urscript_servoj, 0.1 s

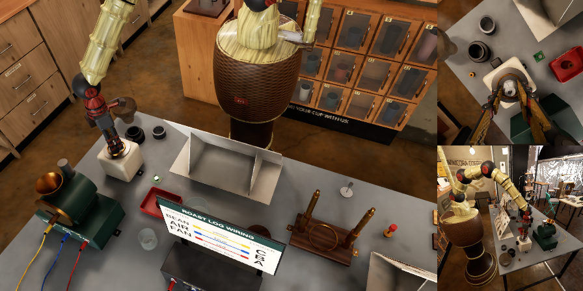R joints 33 42 26 72 0 40 0, 596 -361 163, -1 1 -100, 54 84 0, 36. Torso joints 415. Camera 1122 297 1062, -57 -25 -78, -38 92 -2
servoj([0.5689, 0.7308, 0.4606, 1.2580, -0.0005, 0.7012, -0.0003])
rq_move(186)
set_torso([0.415])

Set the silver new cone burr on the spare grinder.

servoj([0.5699, 0.7398, 0.4632, 1.2537, 0.0000, 0.6928, -0.0018])
rq_move(200)
